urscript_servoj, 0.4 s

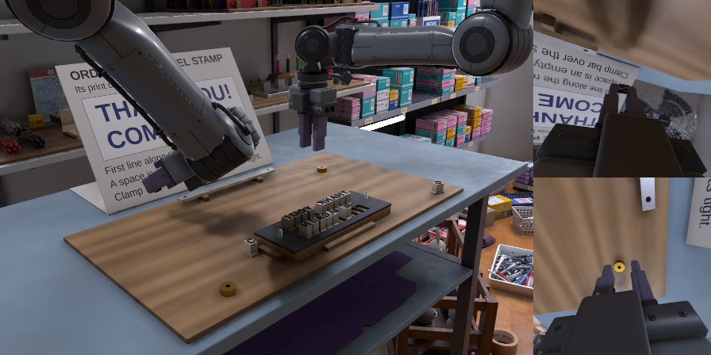R joints 2 -2 4 91 -42 -93 -51, 431 -207 878, 0 0 -100, 100 -3 0, 28. L joints 46 24 -122 81 54 -69 -97, 491 148 873, 83 19 -52, -25 97 -6, 15. Torso joints 594. Base. Camera -245 574 1177, 68 -65 -34, -70 -72 -3
servoj([0.0380, -0.0368, 0.0719, 1.5804, -0.7288, -1.6272, -0.8861]) # right
rq_move(179) # right
servoj([0.7982, 0.4109, -2.1277, 1.4215, 0.9417, -1.2070, -1.6857]) # left
rq_move(214) # left
set_torso([0.594])
set_base([0.000, 0.000, 0.0000])

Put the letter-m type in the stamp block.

servoj([0.5522, 0.6042, -1.5996, 1.5839, 0.5511, -0.9782, -1.2053]) # left
rq_move(255) # left
